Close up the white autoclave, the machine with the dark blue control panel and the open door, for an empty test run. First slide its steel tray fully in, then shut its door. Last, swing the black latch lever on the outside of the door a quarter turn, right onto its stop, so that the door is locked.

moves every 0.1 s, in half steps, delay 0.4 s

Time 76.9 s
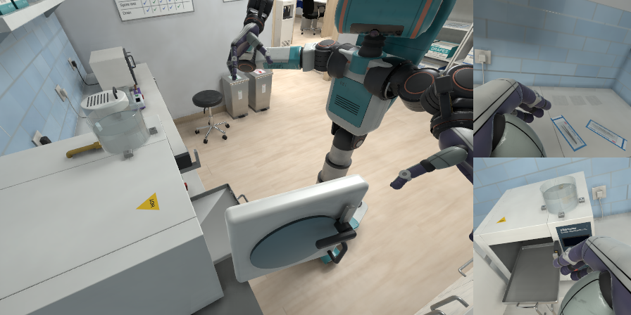C542 R508555415532563429405519474093t515490622i521603619m504605623r487605619l472601598e507579513 L576574301433563461452504588093t515510622i521397619m504395623r487394619l472399598e675552328

hold
R502506496501498502500t500504500i500497501m500496500r500496500l500498501 L496498498498502501500t500496500i500503501m500504500r500504500l500502501
R502516487503496503500t500507500i500494502m500493500r500493500l500495503 L488496495498508504500t500493500i500506502m500507500r500507500l500505503
R503532473505494509500t500510500i500491503m500490500r500490500l500493504 L477494491500514506500t500490500i500509503m500510500r500510500l500507504
R505550456509490513500t500511500i500490503m500489500r500490500l500494503 L467492486501518507500t500489500i500510503m500511500r500511500l500506503
R509566442512486516500t500511500i500489502m500489500r500489500l501493503 L457492484501524507500t500489500i500511502m500511500r500511500l501507503
R509576434513484518500t500511500i500489501m500489500r500489500l501492503 L446490480500530506500t500489500i500511501m500511500r500511500l501508503
R512580431514484522500t500510500i500489501m500489500r500489500l501491503 L443486480498534501500t500490500i500511501m500511500r500511500l501509503
R514582430515484524500t500507500i500489500m500489500r500489500l500490503 L445486482497534497500t500493500i500511500m500511500r500511500l500510503
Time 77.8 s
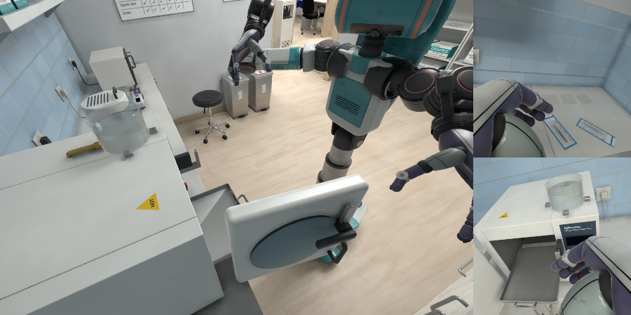C542 R508560411531567432405515471083t515499622i521596621m504597623r488597620l472596602e507581511 L571572300429561465459503591083t515501622i521404621m504403623r488403620l472404602e675552328

R518584432515486524500t500506500i500489500m500489500r500489500l500490502 L449488483495534494500t500494500i500511500m500511500r500511500l500510502
R519586433514488525500t500505500i500491500m500489500r500489500l500491502 L451490486492532491500t500495500i500509500m500511500r500511500l500509502
R519586436512490526500t500506500i500491500m500489500r500489500l500490501 L455492491490530488500t500494500i500509500m500511500r500511500l500509501
R519586439512490529500t500507500i500490500m500489500r500489500l500491501 L458494491487530485500t500493500i500510500m500511500r500511500l500509501
R521588442513490531500t500508500i500489500m500488500r500489500l500490500e507524449 L462496490487528485500t500492500i500511500m500511500r500511500l500510500
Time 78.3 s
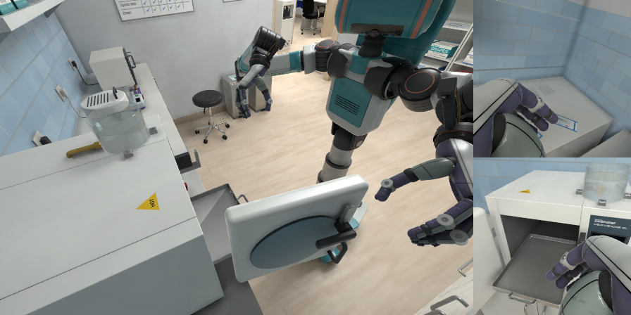C542 R511585391525582449410500457048t515514622i521577623m504578623r488578620l472581606e505590495 L555569295421561490490504599049t515486622i521423623m504422623r488422620l472419606e671559324

R521592442512492532500t500508500i500493500m500494500r500494500l500490500e510524447 L465500493485528486500t500492500i500507500m500506500r500506500l500510500
R520592446510492533500t500509500i500494499m500495500r500494500l500492500e514532449 L468502496483528486500t500491500i500506499m500506500r500506500l500510500
R518594450510494533500t500510500i500495499m500497500e518534447 L469504498481526484500t500490500i500505499l500505500
R514596451510494533500t500511500l500497500e519532449 L469506498481526484500t500489500l501503500
R506596452512494535500t501511496i500493498m500495498e521532450 L472508498480526486500t501489496i500507498m500504498
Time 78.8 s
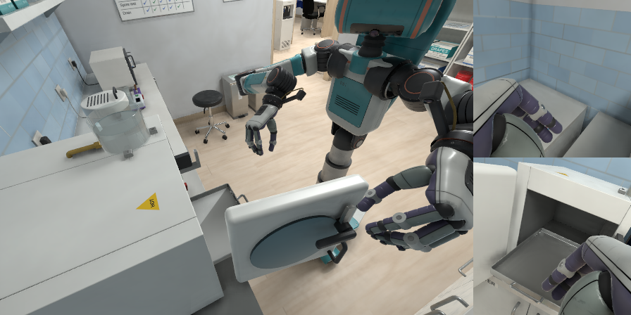C542 R516611374504592461417481447022t515524622i521562623m504561623r488562620l472566608e507597480 L544569293430571504520515597023t515476622i521438623m504439623r488439620l472434608e657577317

R493592456509494532500t500501500i500499500m500499500e522530458 L474512501480526486500t500499500i500501500m500501500l500501500
R478584459508494528500t500501500i500501500 L479512503481524487500t499499500i500499500
R463560466504496517500t501509497i499496499m500498499 L481514503480524489500t500491497i499504499m500502499
R455530473t503523489i499488496m500494497 L481516503480526489500t503477489i499512496m500506497
R448508473498500501500t499499501i500502500m500501500 L484516503480526489500t500501501i500498500m500499500
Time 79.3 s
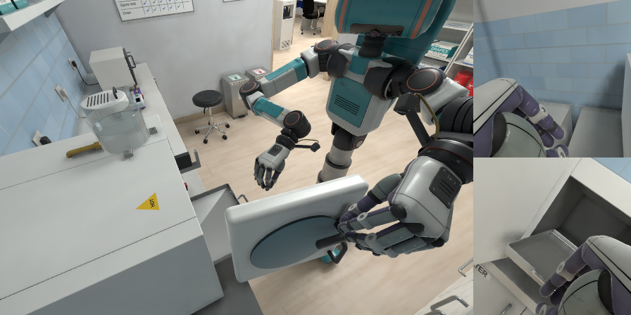C542 R518635362479593470429464439002t516538621i521555621m504556622r488558620l472560608e511604469 L537571292441581506544526586003t516462621i521445621m504444622r488442620l473440608e647584315

R444498475498498501500e497484490 L485516505478526490500
R434498472497498503500r500502500e495480488 L487520506478526490500
R423498466497498503500e498484486 L488520505478526490500
R419498464497496503500e501488480 L488520505479526491500
R419498461495496504500r499504501e505488475 L490520506479526491500
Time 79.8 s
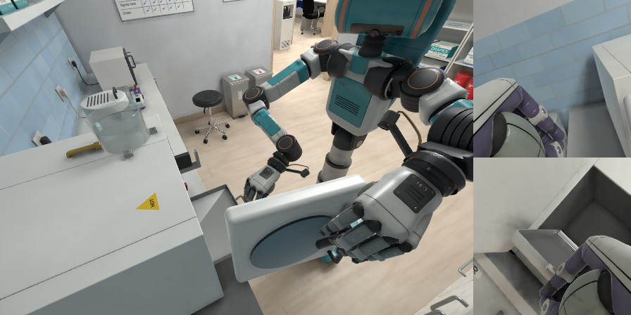C542 R504646352469591472435458436000t515541621i521556621m504556622r488556619l472560608e514607462 L532576293453588502568535564000t515459621i521444621m504444622r488442620l472440608e641586315

R421498463494496502500e507486468 L488530510483520493500
R421498463495496504500r499504501e511486464 L485544516490510498500
R427498468497496503500e514488461 L484544519
R442500473497496503500r500504501e516490463 L490530519
R457500481 L496514514
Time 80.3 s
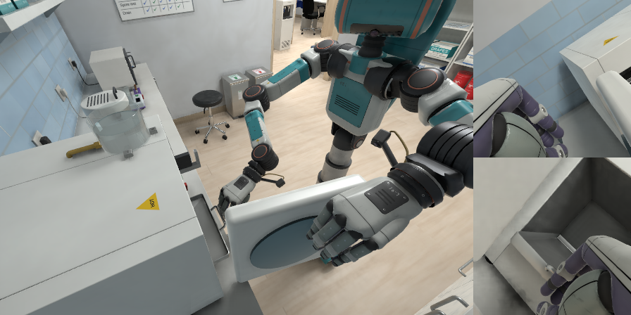C542 R483646342468589468438455436005t515538622i521558622m504557623r488557619l472560608e515603455 L529583294461592494584538539005t515462622i521442622m504443623r488442620l472440608e640588315

R470500486 L500504506
R478498490
R481500493r499506502
R481502493r499509503
Rm500505502r498512504l499506501
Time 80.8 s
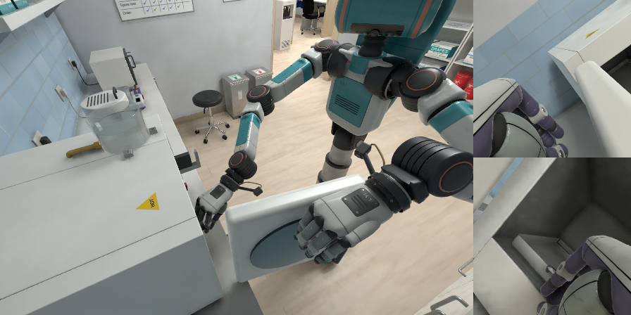C542 R468646335467588466441452435005t515538622i521558622m504557623r488555618l473558607e519600446 L526590298460592493584539537005t515462622i521442622m504443623r488442620l472440608e641590315

Rm499507503r498514505l498509502
Rm499509504r498516506l498511502
Rm499510504r498518506l498512502 L496502498
Rm499511504r497520506l498511502
Rm499512504r497521506l497513502 L495504497
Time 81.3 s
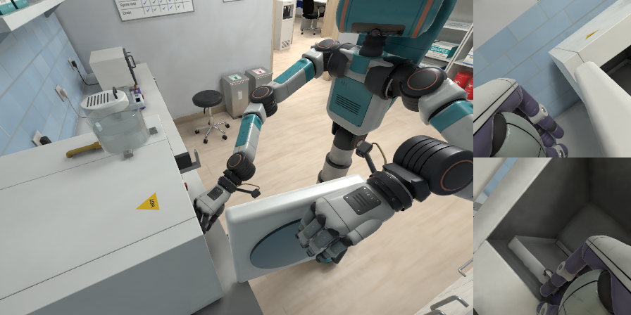C542 R467645334466587466440451436002t515538622i521558622m504552620r488550616l474553606e520600444 L527590298460592493584539537005t515462622i521442622m504443623r488442620l472440608e641590315

Rr497522506l498512502 L492506494
Rm499513505r497523506l498512501 L490506495
Rm499513505r497524506l497513501
Rm499514505r497525506l497514501
Rm500514504r497526505l496514501
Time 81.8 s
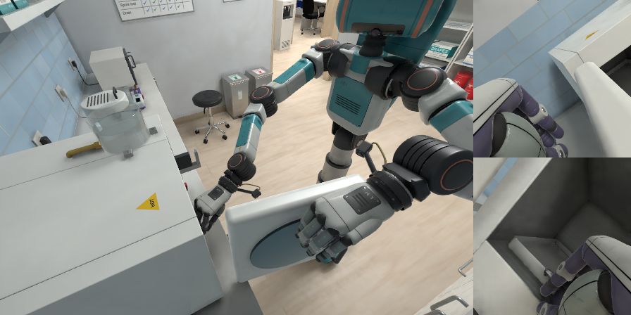C542 R468645334465587465440451437003t515538622i521558622m504554621r488552617l474555607e520601444 L527590298460592493584539537005t515462622i521442622m504443623r488442620l472440608e640590315

Rr497526505l496515501
R486502499t500497500i500503501m500517504r497530504l495519501
R492500507t500493500i500506501m500522503r498531503l497519500 L493504498
R505498522t500490500i500509501m500524501r498536501l496525499 L493504504
R520494541t500489500i500511501m500525499r499539498l497524497 L492504509
